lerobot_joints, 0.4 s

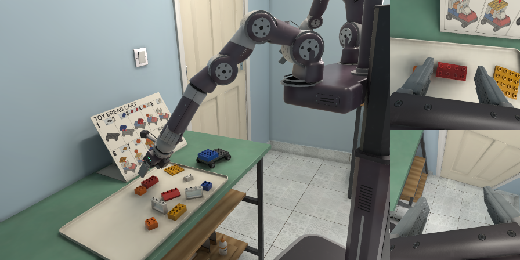R joints 23 5 19 131 118 26 3, 447 -257 383, 67 14 -73, 53 -78 34, 94. L joints 53 62 61 22 -97 -26 -119, 464 565 73, 63 11 -77, 17 -99 -1, 71. Torso joints 816. Base. Camera -483 1069 611, 74 -58 -35, -64 -76 -9
{"right_j1.pos": 22.8, "right_j2.pos": 5.5, "right_j3.pos": 18.8, "right_j4.pos": 130.9, "right_j5.pos": 117.6, "right_j6.pos": 26.0, "right_j7.pos": 3.5, "right_grip.pos": 100, "left_j1.pos": 53.2, "left_j2.pos": 62.3, "left_j3.pos": 60.8, "left_j4.pos": 22.0, "left_j5.pos": -96.8, "left_j6.pos": -26.3, "left_j7.pos": -118.7, "left_grip.pos": 76, "t1.pos": 815.8, "forward.pos": 0.0, "left.pos": 0.0, "turn_left.pos": 0.0}

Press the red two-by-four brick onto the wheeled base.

{"right_j1.pos": 22.9, "right_j2.pos": 5.4, "right_j3.pos": 18.8, "right_j4.pos": 131.0, "right_j5.pos": 117.7, "right_j6.pos": 26.1, "right_j7.pos": 3.4, "right_grip.pos": 100, "left_j1.pos": 52.5, "left_j2.pos": 74.2, "left_j3.pos": 53.0, "left_j4.pos": 17.5, "left_j5.pos": -96.4, "left_j6.pos": -26.2, "left_j7.pos": -118.1, "left_grip.pos": 76, "t1.pos": 815.9, "forward.pos": 0.2, "left.pos": 0.1, "turn_left.pos": 0.0}
